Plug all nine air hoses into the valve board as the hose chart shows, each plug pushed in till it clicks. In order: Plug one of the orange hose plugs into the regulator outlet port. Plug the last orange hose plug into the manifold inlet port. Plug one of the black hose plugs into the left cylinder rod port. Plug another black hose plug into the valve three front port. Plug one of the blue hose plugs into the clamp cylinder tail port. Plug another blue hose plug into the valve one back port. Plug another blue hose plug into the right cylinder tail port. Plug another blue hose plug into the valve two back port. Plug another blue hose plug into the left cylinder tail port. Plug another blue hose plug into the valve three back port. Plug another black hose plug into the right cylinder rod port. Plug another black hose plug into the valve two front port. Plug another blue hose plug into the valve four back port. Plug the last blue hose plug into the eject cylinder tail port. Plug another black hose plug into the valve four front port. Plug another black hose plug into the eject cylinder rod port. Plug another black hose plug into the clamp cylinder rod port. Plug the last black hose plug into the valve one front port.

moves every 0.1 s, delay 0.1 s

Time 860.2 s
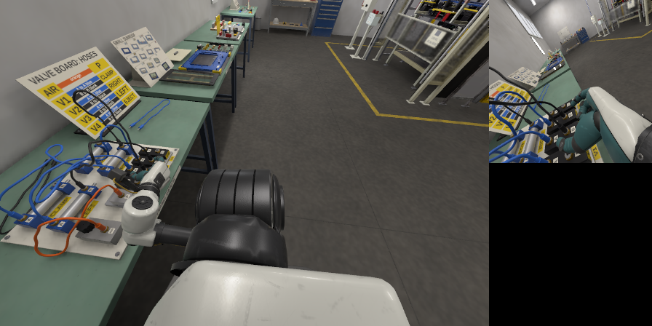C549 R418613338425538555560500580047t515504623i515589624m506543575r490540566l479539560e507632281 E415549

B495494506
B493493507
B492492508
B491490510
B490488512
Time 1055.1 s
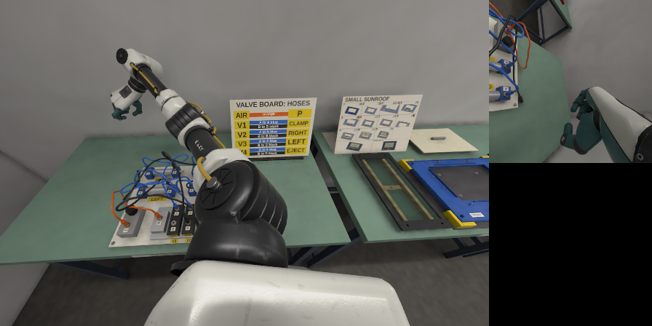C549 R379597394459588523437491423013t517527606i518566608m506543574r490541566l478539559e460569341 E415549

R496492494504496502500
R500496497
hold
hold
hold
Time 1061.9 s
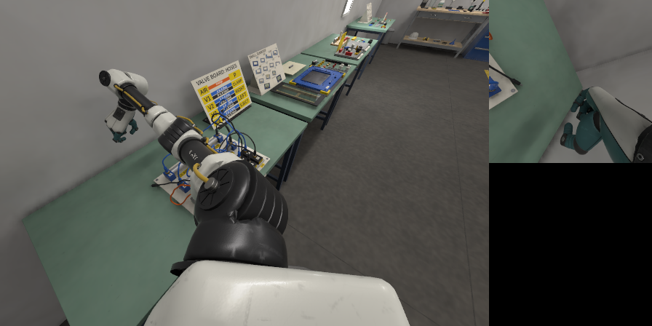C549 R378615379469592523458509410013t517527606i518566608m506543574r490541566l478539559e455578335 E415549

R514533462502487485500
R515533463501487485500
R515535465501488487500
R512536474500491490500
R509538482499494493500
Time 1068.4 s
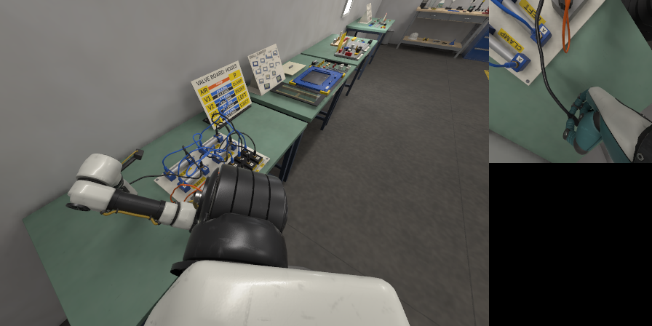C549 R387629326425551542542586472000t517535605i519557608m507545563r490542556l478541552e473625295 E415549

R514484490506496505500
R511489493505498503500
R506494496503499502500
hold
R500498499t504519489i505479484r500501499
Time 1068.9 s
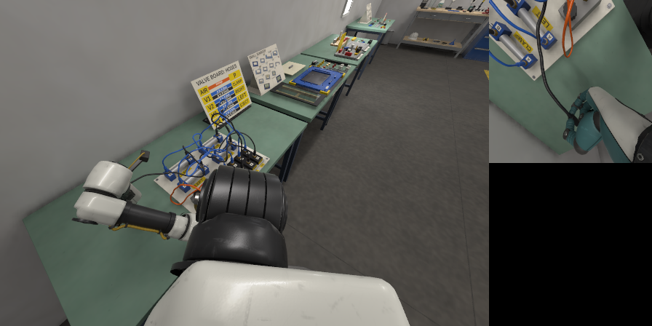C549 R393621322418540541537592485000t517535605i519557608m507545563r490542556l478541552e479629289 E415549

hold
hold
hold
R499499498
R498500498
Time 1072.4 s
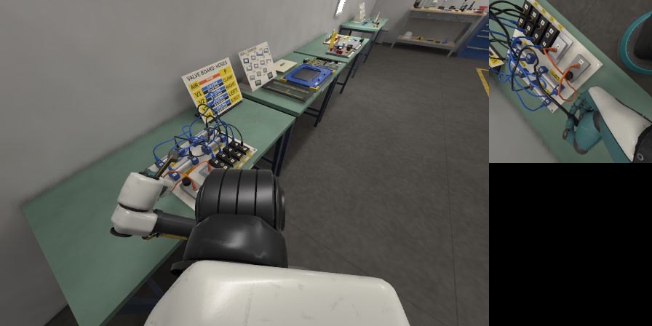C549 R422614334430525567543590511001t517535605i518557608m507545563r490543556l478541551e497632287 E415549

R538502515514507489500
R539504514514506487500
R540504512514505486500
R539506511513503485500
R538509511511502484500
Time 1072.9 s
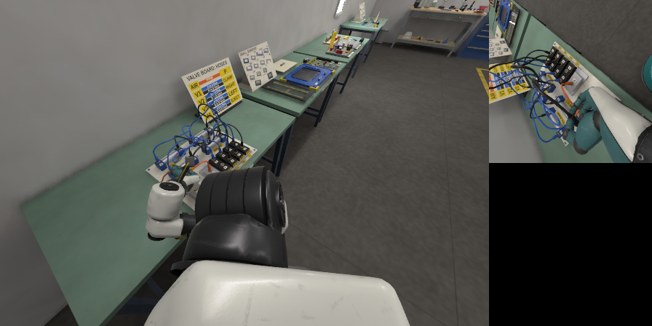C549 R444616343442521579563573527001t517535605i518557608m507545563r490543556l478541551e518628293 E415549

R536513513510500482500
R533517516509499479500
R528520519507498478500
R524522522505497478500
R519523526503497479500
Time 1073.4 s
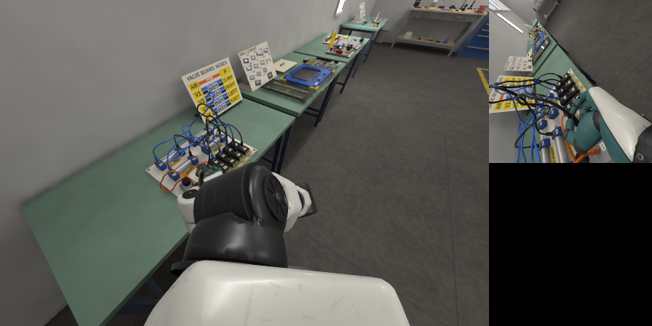C549 R462625352449527582583540539001t517535605i518557608m507545563r490543556l478541551e539613307 E415549

R515523530501498479500t504519491i505479483
R510520532499500481500
R507518534498502482500
R506514535498504484500
R505509534499506487500
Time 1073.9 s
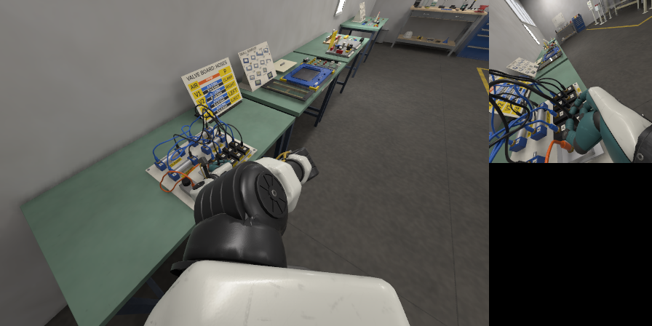C549 R470638370460543581591509540001t518535605i519557608m507545563r490543556l478541551e539596327 E415549

R501507529499505492500
R497508523499503496500
R495507516500501499500
R494505510
R496503504
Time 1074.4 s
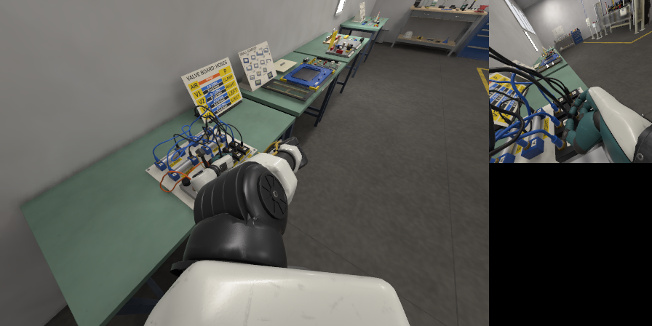C549 R471642383469547583594500535001t518535605i519557608m507545563r490543556l478541551e533592334 E415549

R498501500
hold
hold
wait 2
R498498500
hold
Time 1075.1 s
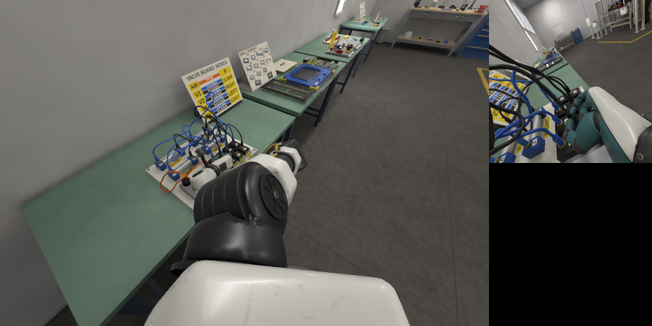C549 R470643384469547583594500535001t518535605i519557608m507545563r490543556l478541551e532594333 E415549

hold
R498499499
hold
hold
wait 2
R500500497
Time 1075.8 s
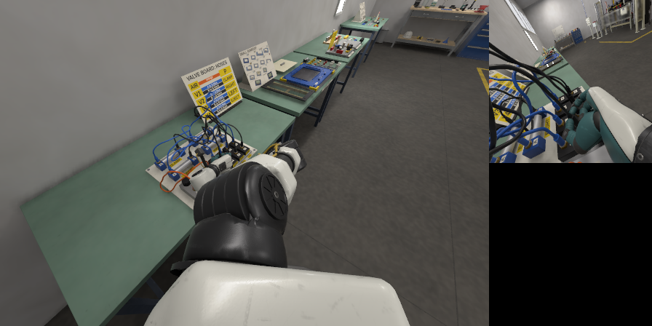C549 R470643384469547583594500535001t518535605i519557608m507545563r490543556l478541551e532594333 E415549

R500502495
R499503495
R499504496
R498503498
hold
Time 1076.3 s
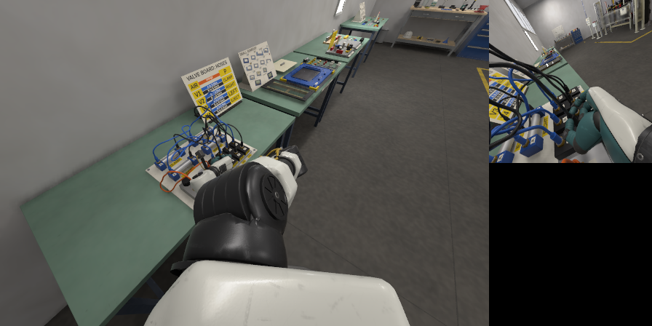C549 R470645383469547583594500535001t518535605i519557608m507545563r490543556l478541551e533597330 E415549

R499499499
hold
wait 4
R499499499
R500501499
R500502499
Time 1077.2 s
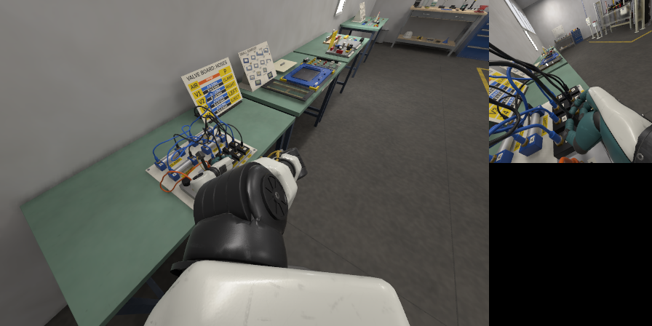C549 R470646383469547583594500535001t518535605i519557608m507545563r490543556l478541551e533598329 E415549

R499502499
R499502498
hold
R499500497
R499500497i505479482
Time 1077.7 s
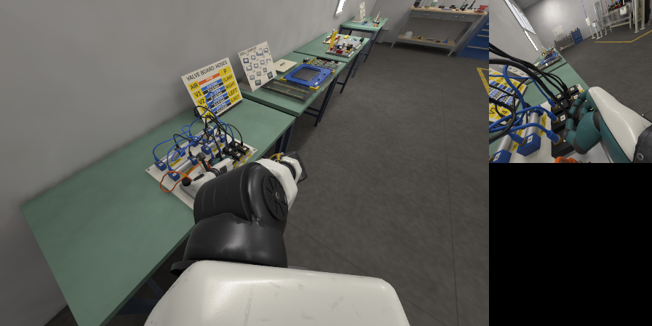C549 R470647383469547583594500535001t518535605i519557608m507545563r490543556l478541551e533600328 E415549

R499500496
R499500496
R499501496
R500501497
hold
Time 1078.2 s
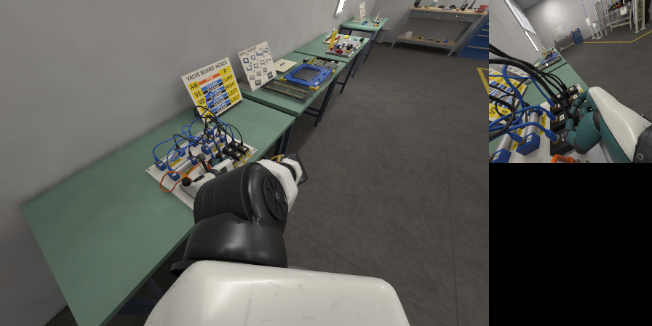C549 R470647382469546583594499535001t518535605i519557608m507545563r490543556l478541551e533601327 E415549

R500500498
hold
hold
R499503498494500498500
R498505498489500496500
R499507498491500497500
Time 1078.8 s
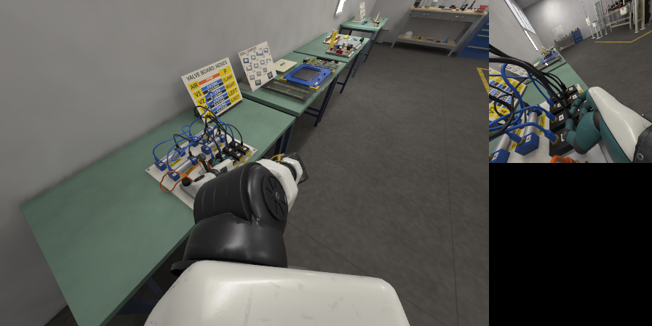C549 R471648382470549582594500535001t518535605i519557608m507545563r490543556l478541551e533599328 E415549

R500507498
R501508498
R501507498t502519492
R500508498t501520488i504480486
R500508498
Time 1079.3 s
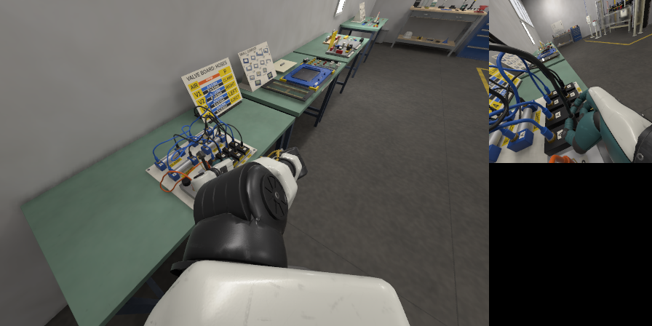C549 R471650382471555578594499535001t520535605i519556607m507545563r490543556l478541551e533598330 E415549

R501508497
R503508496
hold
R505508497
R505509498
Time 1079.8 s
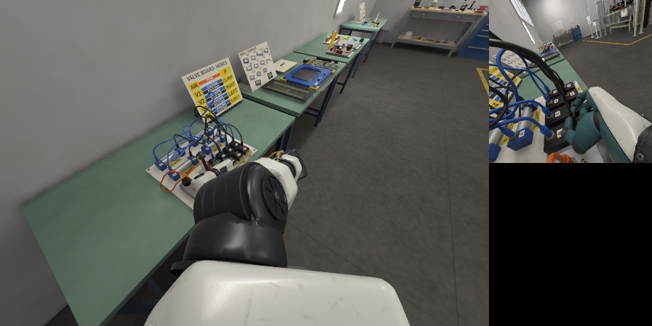C549 R471651382471555578593499536000t521536604i519557608m507545563r490543556l478541551e533599329 E415549

R505509499
R504509499
R503510499
R503510498
R504508497
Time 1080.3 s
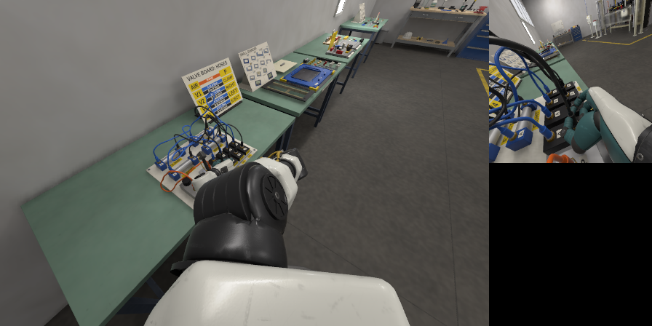C549 R471652382471555578593499536000t522536604i519557607m507545563r490543556l478541551e533599330 E415549

R503506496
R503504496
hold
R503504497
hold
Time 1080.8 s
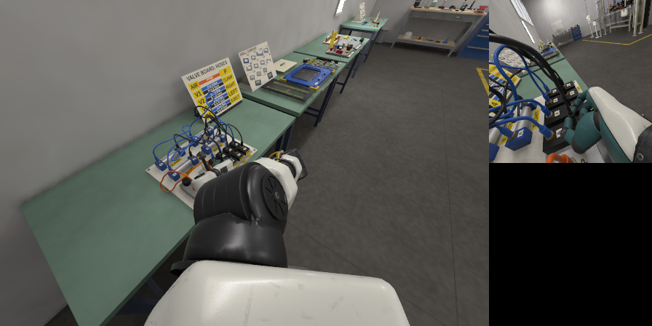C549 R471652382471556578593500536000t522536604i519557608m507545563r490543556l478541551e533599329 E415549

hold
R501502498t499510496i502489494
R499500499t500500499i500499500
R499499499t500498500i499502500
Rt500496501i498503499
R500499498t499492501i499508499m500499503r500499502l500499501
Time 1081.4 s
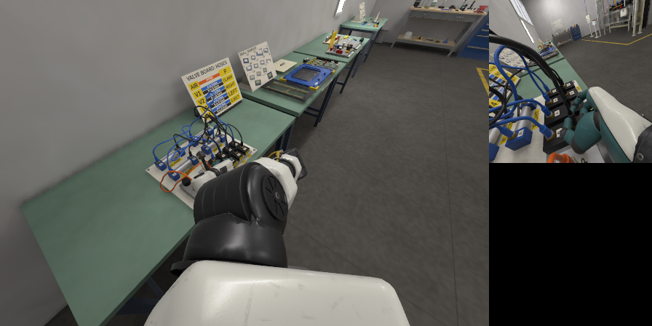C549 R471651382471556577594500535003t522534604i519559608m507545563r490543556l478541551e533598329 E415549

R501496495t496491501i498508499m500499506r500498506l501498505
R502492491t496496501i498505500m500500506r500499504l501499504
R503489488501500500500t497501501m500500506l501498504
R504490481507500502500m500500505r500499505l501499504
R506494475513500505500i500499500m500500504
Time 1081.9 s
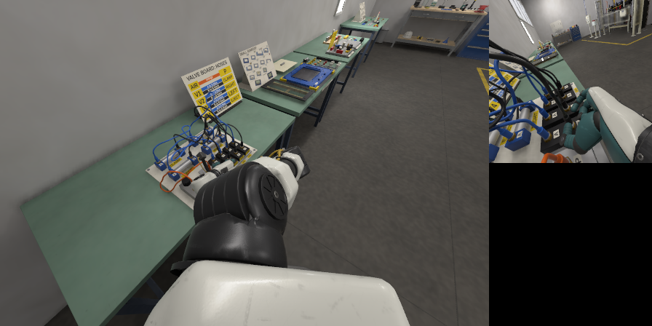C549 R472648378471555578594500535013t518527606i517567607m507544571r490541561l479539556e534597329 E415549

R507496474514500505500r500499504l500501503
R505496479511500504500r500500502l500500501
R501498488507500502500l500500501
R499499496
hold
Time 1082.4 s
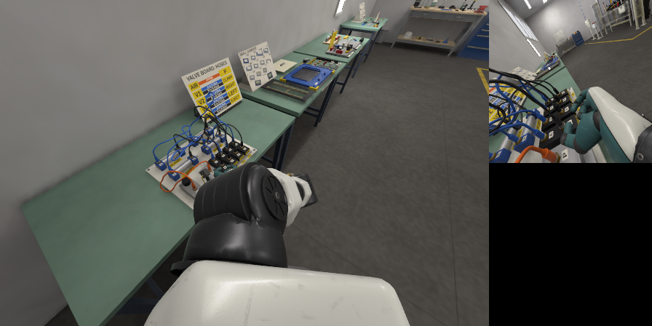C549 R475647369468538587594500535012t518528606i517566607m507544574r490540566l478539559e540609313 E415549

hold
R495495508494500498500
R492490517489500497500
R490489520487500496500
R489491519488500495500
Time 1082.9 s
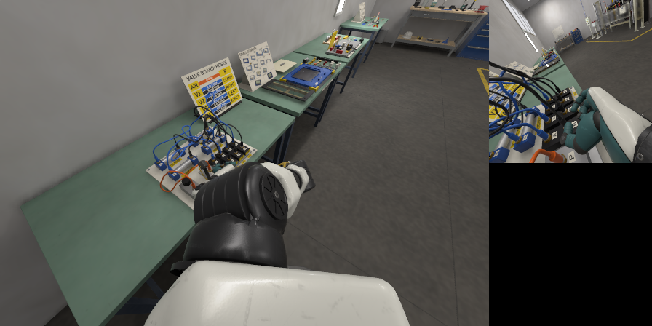C549 R473645374469547582594501535012t518528606i517566607m507544574r490540566l478539560e538603322 E415549

R491497514492500496500
R494504510
R496506506
R497503504
R498501502
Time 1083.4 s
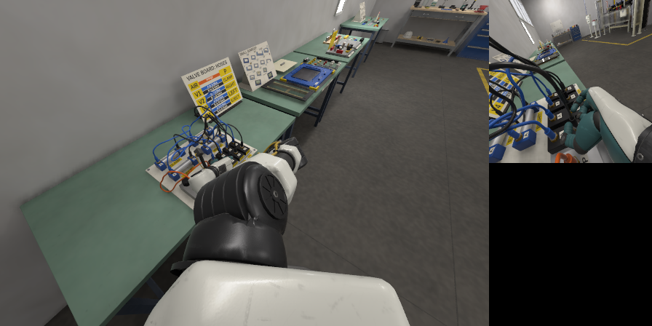C549 R470646380471556578594500535012t518528606i517566607m507544574r490540566l478539560e532592334 E415549

hold
hold
hold
Rt500504500i501496500
Rt500505500
Ri501495500
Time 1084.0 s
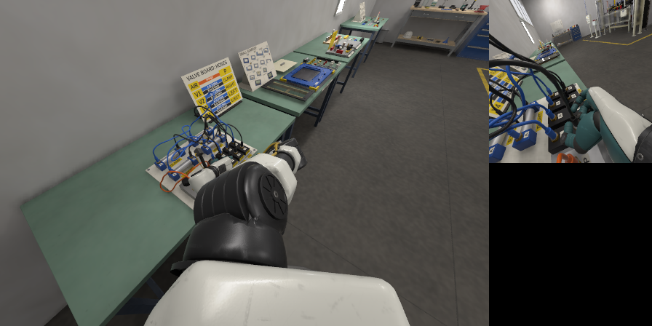C549 R470646380471556578594500535009t518530606i518564608m507544574r490540566l478539560e532593334 E415549

Ri500495500
Rt500501500i500495500
Rt500502500i500495500
Rt500503500i500501500
Rt500503500
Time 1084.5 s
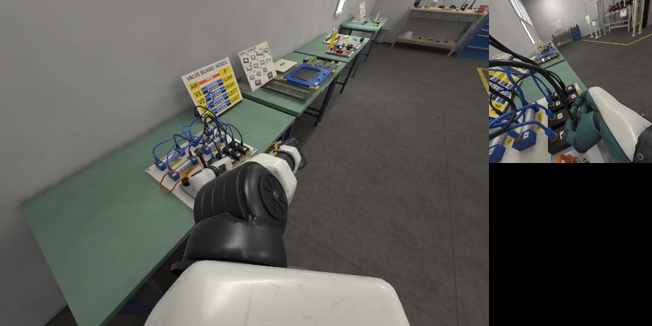C549 R470646381471556578594500535001t518534606i518558608m507544574r490540566l478539560e532593334 E415549

Rt500503500
Rt500503500
hold
Rt500502500
Rt500503500
hold
Rt500498500i500499500
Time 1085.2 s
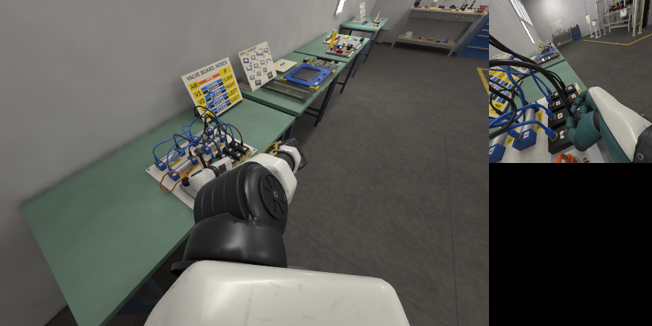C549 R470646380471556578594500535000t518539607i518560608m507544574r490540566l478539560e532593334 E415549

Rt500504497i501493497m500500499r500500499l500500499
Rt501509494i502489495m500500497r500500497l501500497
Rt501507495i502492496
Rt501507496m500500497r500500497l501501497
Rt501507496i501492496m500500497r500500497l501501497
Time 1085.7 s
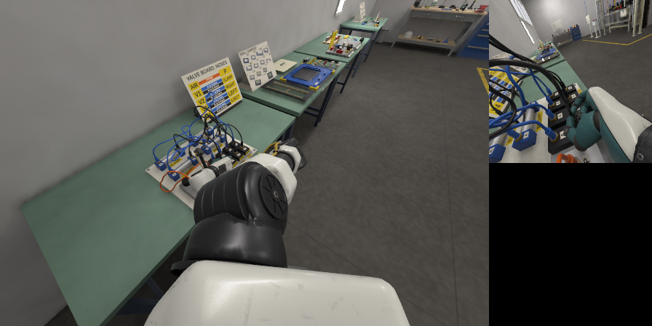C549 R470646381471556578594500535000t518540606i519558607m507544571r490540563l479539557e532593334 E415549

Rt501508496m500500497r500500497
Rm500500497r500500497l500500498
Rt501509495i501491495m500500497r500501497l500500498
Rm500500497l500500498
Rt501511494i502489494m500500497r500501498l500501498
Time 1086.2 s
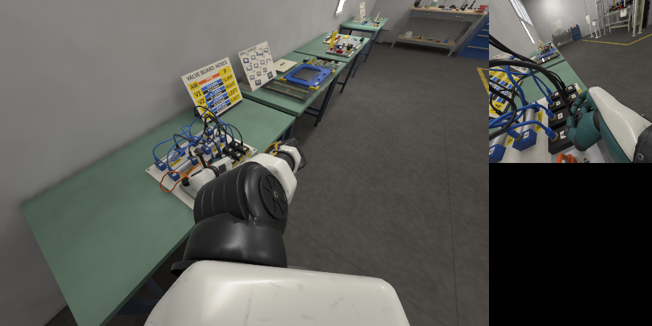C549 R470646381471556578594500535000t518540606i518558607m507544566r490540559l479540553e532593334 E415549

R499500499t502513492i503487493m500501498
R500500500t502514491i503486492m500501498r500501499l500501499
R500501500t502516489i503484490l500501499
R500502500r499501499
R500504500t502516489i503484490r499501499
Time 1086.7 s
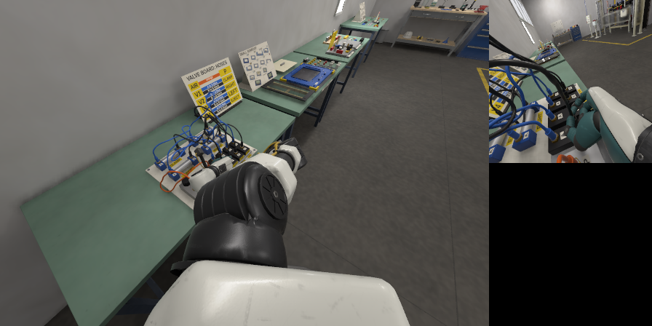C549 R470646381471556578594500535000t518541605i519558607m507545563r490542557l478541551e532593334 E415549

R501506499t502516490r500501499
R502507500i502484491
R502509500
R502510500
R502510499
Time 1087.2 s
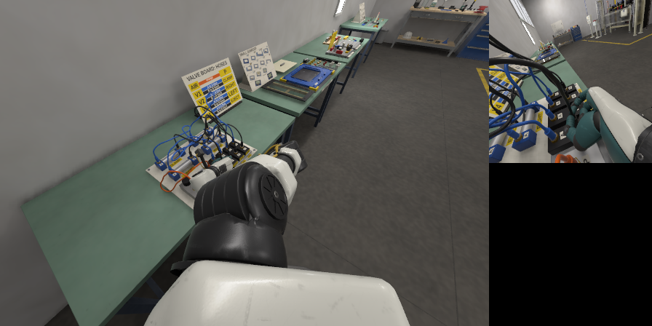C549 R470647382470555578593500536000t519541604i519557606m507545563r490543556l478542551e532595333 E415549

R503511499
hold
R504512499
R505512499
R505513499
R505514500
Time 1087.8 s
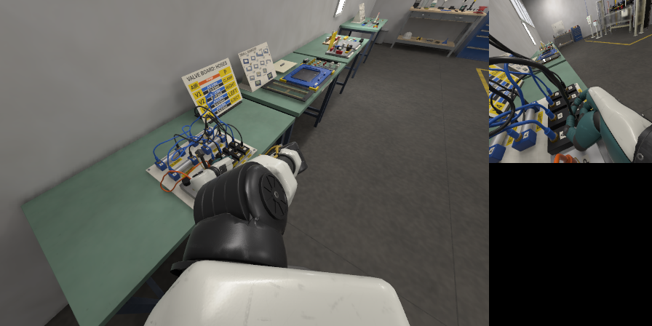C548 R470647382470555578593499536000t519541604i520557605m507545563r490543556l478542551e532595333 E415549

hold
R505515500
hold
R505515499
R505514499
R499500501500500500500
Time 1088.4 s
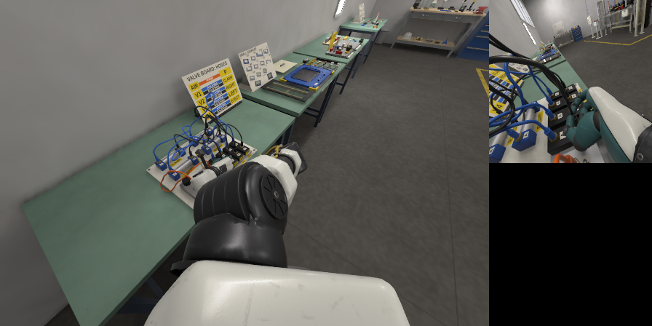C548 R470647383470554578593499536000t519541603i520557605m507545563r490543556l478542551e532595334 E415549

hold
hold
hold
R500501498
R500500499
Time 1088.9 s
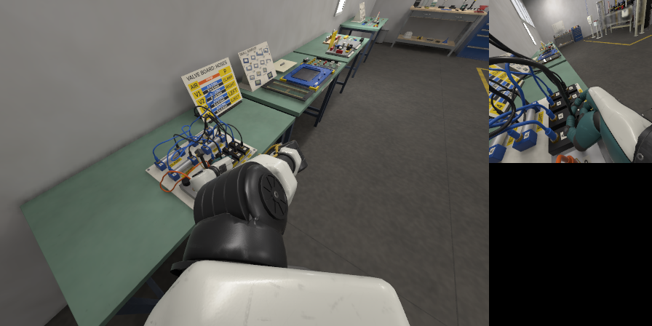C549 R470647382470555578593499536000t519541604i519557606m507545563r490543556l478542551e532594333 E415549

hold
R500499500
Rt501512493i502488494m500500501r500500501l500500501
Rt500501499i500497498m500499506r500500503l501498503
R499500499t499491503i499506501m500498508r500498508l501498505
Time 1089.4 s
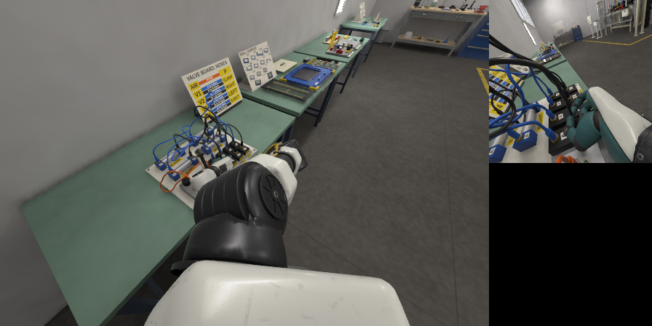C549 R470647382470555578593499536000t518540605i519557606m507545563r490543556l478541551e532593333 E415549

Rt499487502i499509501m500500506r500498505l501498507
Rt499487502i499509502m500500503
Rt500494500m499500504r500500502l500500503
Rt500499500i500501501
Ri500499500r500500502l500500501
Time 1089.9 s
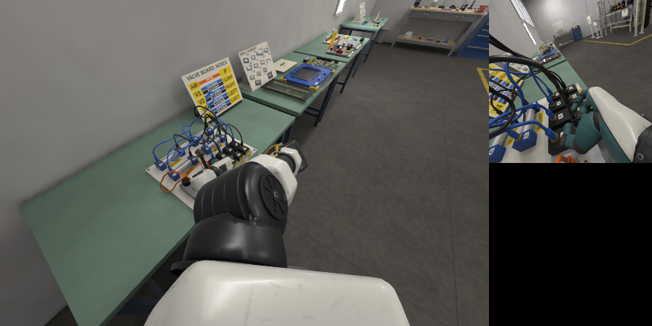C549 R470647381470555578593499536013t517527607i518567608m506543573r490541563l479539559e533594333 E415549

Rr500500502
hold
R499498498
R500497496
R501493493
R502490490
R505493485504500502500
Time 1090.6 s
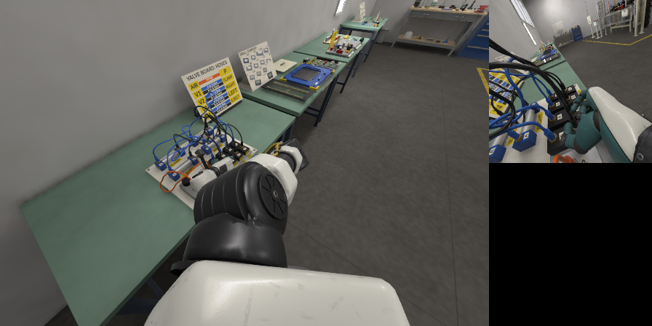C549 R471645380470554578593499536012t517527607i518566608m506543574r490541566l479539559e533593333 E415549

R508502479510500504500
R509506476513501505500
R507506476512500504500
R504504484509500503500
R501502493
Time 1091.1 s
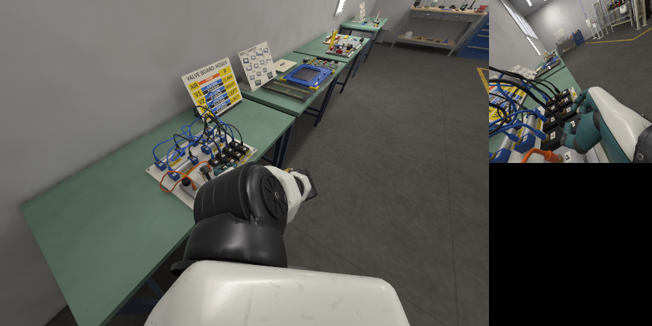C549 R475646370467538586593500536012t517527607i518566608m506543574r490541566l479539559e539606317 E415549

hold
hold
R499499499
R497498503497500499500t500501500
R494497511492500497500
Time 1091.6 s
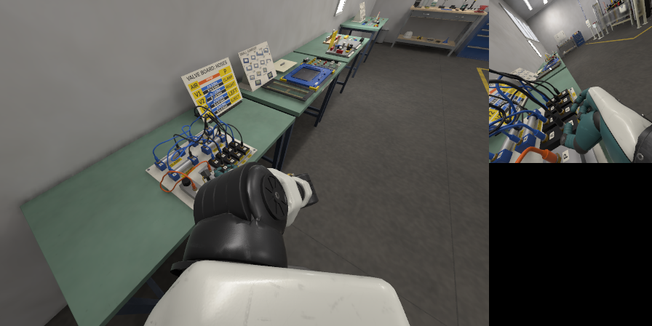C549 R475647369467537587594500535012t517527607i518566608m506543574r490541566l479539559e540609313 E415549

R491496518487500495500
R490496521485500494500
R490499518489501495500
R493505513495501498500
R495507508
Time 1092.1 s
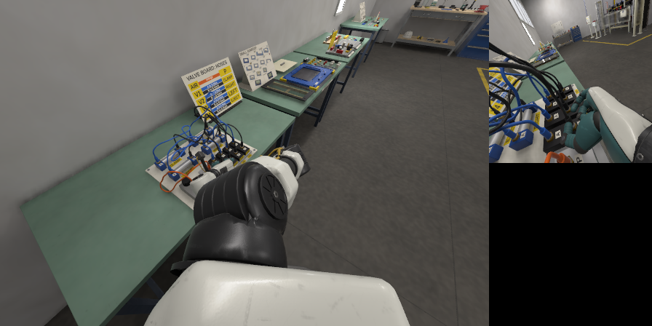C549 R471647378471555578594500535012t517528607i518566608m506543574r490541566l479539559e534596330 E415549

R497504504
R498501502
R498500501
hold
hold
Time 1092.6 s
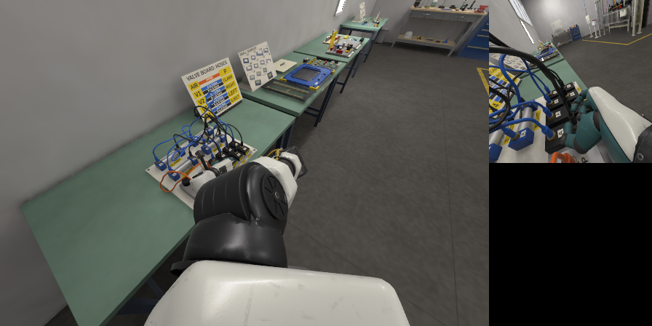C549 R470649381471556578594500535012t517528607i518566608m506543574r490541566l479539559e533597330 E415549

hold
Rt500504500i500495500
hold
Rt500504500i501494500
Ri501494500
Ri501494499
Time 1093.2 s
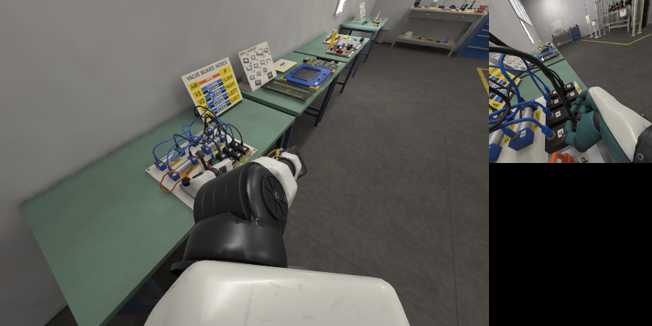C549 R470649381471556578594500535005t517532607i518561609m506543574r490541566l479539559e533597330 E415549

Rt500502499i500500499
Rt501502498i501495497
Rt501511493i502487492m501500498r500500498l500501498
Rt502518489i504479487m501500497r500500497l501500497
Rt503521487i505478484m500500497l501500497
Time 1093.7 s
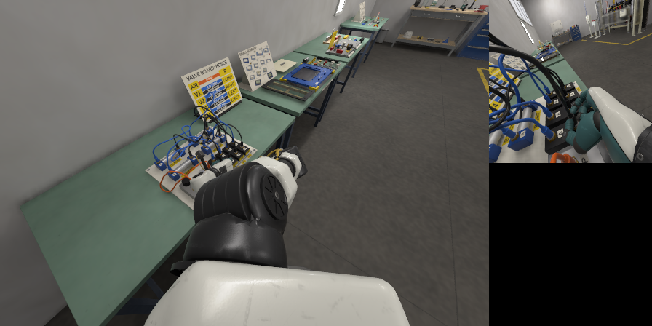C549 R470649381471556578594500535001t518535605i518558608m506543572r490541565l479539558e533597330 E415549

Ri505477484m500500497r500500497l501500498
Rt503521487m500500497r500500497l500500498
Rm500500497l500500498
Ri505477483m500500497r499500497l500500498
hold
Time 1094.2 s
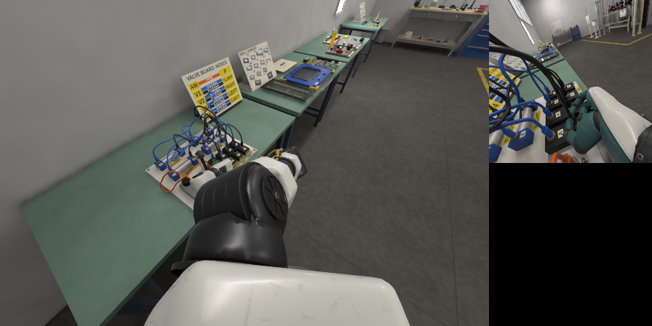C549 R470649381471556578594500535000t518535606i519558609m506543568r491540560l479539555e533597330 E415549

Rm500500497r500501497l500501498
R499499499
R499500500
R499500501i505477482m500501498r499501499l500501499
hold
R500501500
